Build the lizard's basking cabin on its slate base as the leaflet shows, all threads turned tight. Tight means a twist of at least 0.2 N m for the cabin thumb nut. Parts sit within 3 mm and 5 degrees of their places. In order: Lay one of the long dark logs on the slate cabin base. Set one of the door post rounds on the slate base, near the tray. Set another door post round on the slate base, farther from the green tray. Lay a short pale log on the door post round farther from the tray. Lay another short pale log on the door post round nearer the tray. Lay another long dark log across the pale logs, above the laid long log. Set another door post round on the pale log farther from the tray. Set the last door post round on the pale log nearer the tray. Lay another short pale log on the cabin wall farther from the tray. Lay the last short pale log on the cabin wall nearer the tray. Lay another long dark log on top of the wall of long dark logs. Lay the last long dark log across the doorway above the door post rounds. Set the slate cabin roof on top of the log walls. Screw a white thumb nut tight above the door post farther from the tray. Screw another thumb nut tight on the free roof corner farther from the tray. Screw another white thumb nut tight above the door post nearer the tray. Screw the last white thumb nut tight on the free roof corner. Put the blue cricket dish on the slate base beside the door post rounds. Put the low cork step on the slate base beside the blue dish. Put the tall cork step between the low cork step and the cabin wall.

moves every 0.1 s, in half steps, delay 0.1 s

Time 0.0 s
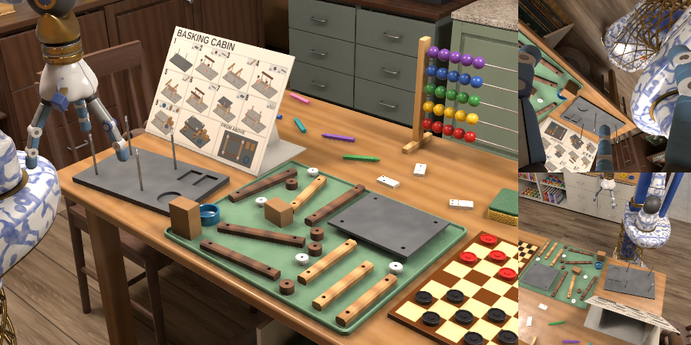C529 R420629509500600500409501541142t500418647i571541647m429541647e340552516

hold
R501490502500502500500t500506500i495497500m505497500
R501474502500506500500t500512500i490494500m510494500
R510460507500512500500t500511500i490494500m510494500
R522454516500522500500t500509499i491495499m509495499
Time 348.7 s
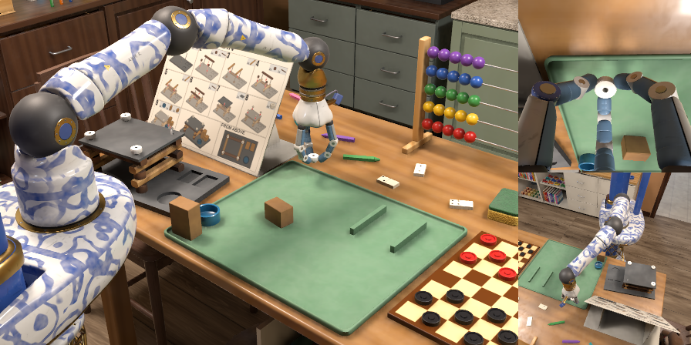C529 R522695622500600500527500404021t500482646i517511646m485508646e451609591

R475398503t500508497i491492495m508496496
R455404506498498501500t500509497i489491495m510495496
R430426510498498501500t500510496m510495495
R411450511498496501500
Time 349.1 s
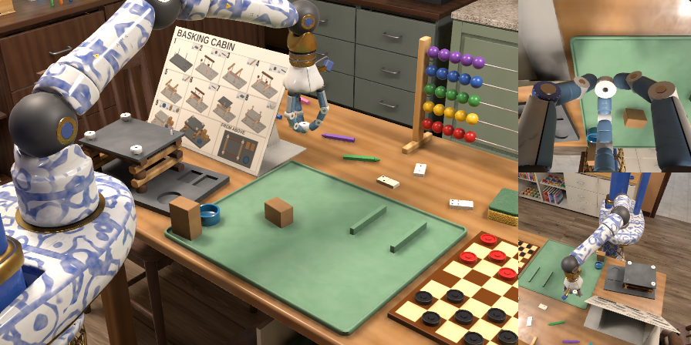C529 R515675623500600501529501404021t500482647i517510647m485508646e444595590

R395472513
R391490514498498501500i488492494m508495496e410452509
R391500514498498501500
R389504515
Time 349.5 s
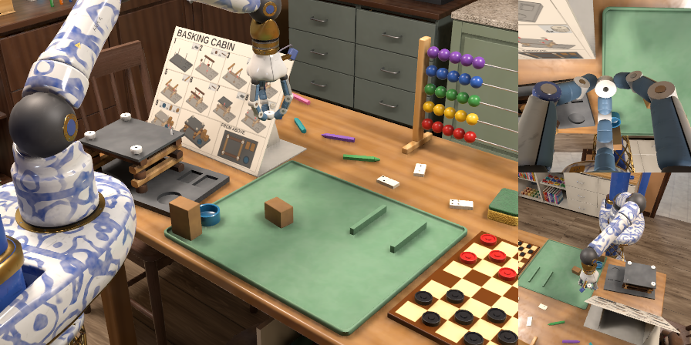C529 R494670626500600501530501405021t500482647i518510647m486508646e427582592

R391504514498498501500
R391504514498496501500
R388504513
R388504513498498501500
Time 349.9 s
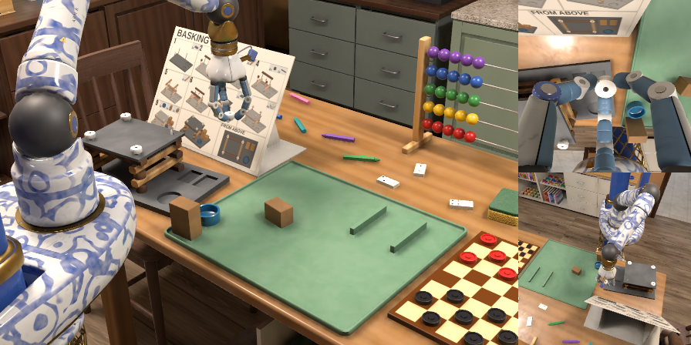C529 R471671628500600501532501405021t500482647i518510647m486508646e410574590

R392504513498498501500e429482485
R395502513t500507497i491493495m504497498e433486483
R402502513500498503500e443488483
R417504512e455490483
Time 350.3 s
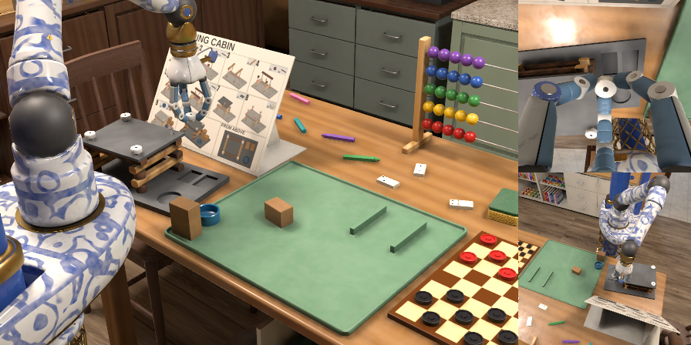C529 R448671631500600500533500406021t500482647i518510647m485508646e395569586

R446514508
R475522503
R493516500
hold
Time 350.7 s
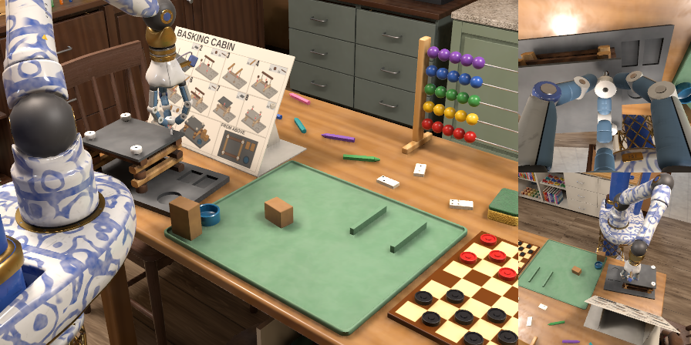C529 R438675632499600500534500406021t500482647i517510647m485508646e388569585

hold
hold
hold
R500504500
R500510500502500499500
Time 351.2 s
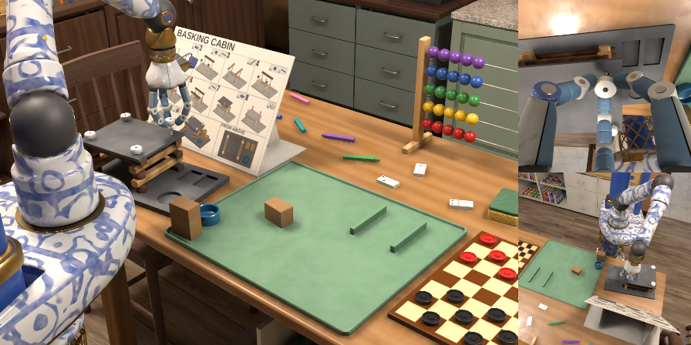C529 R438675632499600500534501406021t500482647i517510647m485508646e388569585

R500510500
R500506500
R500506500
R500508500
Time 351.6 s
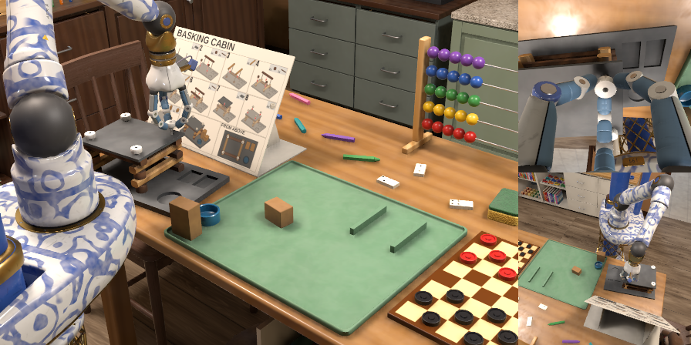C529 R438677632500600501534501406021t500482647i517510647m485508646e388569586

R499510498
R499510498
R500510500
R500508500
